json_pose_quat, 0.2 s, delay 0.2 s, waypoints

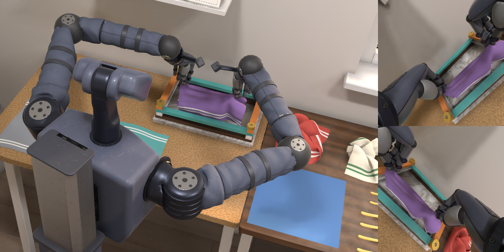R 624 -99 948, 0 0 -100, 88 47 0, 0, tips 15 42 124, 22 50 126, 5 43 123, -13 47 122, -27 49 109. L 578 75 948, 0 0 -100, -100 -4 0, 0, tips 15 -42 124, 22 -52 126, 2 -46 125, -13 -47 121, -27 -48 110. Base. Camera -729 -630 2144, 65 33 -69, 52 -85 8
{"right": {"position": [0.624, -0.099, 0.948], "rotation": [0.000, -0.514, -0.858, 0.000], "gripper": 0.000, "thumb": [0.015, 0.042, 0.124], "index": [0.022, 0.050, 0.126], "middle": [0.005, 0.043, 0.123], "ring": [-0.013, 0.047, 0.122], "little": [-0.027, 0.049, 0.109]}, "left": {"position": [0.578, 0.075, 0.948], "rotation": [0.001, 0.723, -0.691, 0.000], "gripper": 0.000, "thumb": [0.015, -0.042, 0.124], "index": [0.022, -0.052, 0.126], "middle": [0.002, -0.046, 0.125], "ring": [-0.013, -0.047, 0.121], "little": [-0.027, -0.048, 0.110]}, "base": [0.000, 0.000, 0.000]}

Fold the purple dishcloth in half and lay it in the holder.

{"right": {"position": [0.625, -0.101, 0.946], "rotation": [0.000, -0.514, -0.858, 0.002], "thumb": [0.018, 0.070, 0.111], "index": [0.019, 0.033, 0.118], "middle": [0.005, 0.039, 0.121], "little": [-0.027, 0.050, 0.109]}, "left": {"position": [0.578, 0.076, 0.948], "rotation": [0.000, 0.723, -0.691, -0.001], "thumb": [0.019, -0.070, 0.111], "index": [0.019, -0.033, 0.118], "middle": [0.005, -0.039, 0.121]}}
